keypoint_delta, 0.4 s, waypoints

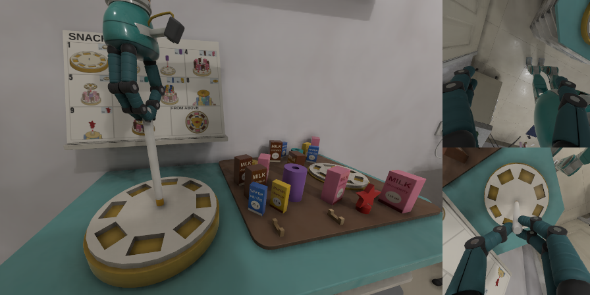R -136 22 272, 0 100 0, -21 0 -98, 4, tips 0 -12 145, 12 11 146, -12 6 146. L -384 -60 -111, 0 100 0, 82 0 57, 126, tips 0 75 145, 12 -74 147, -12 -74 147. Base. Head -35 18. Camera 262, 0 31 95, 100 0 0

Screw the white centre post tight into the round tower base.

R500499497512501485487501516t500515493i500489496m500493497 L500499499500501501500501501 B500500500 E501500
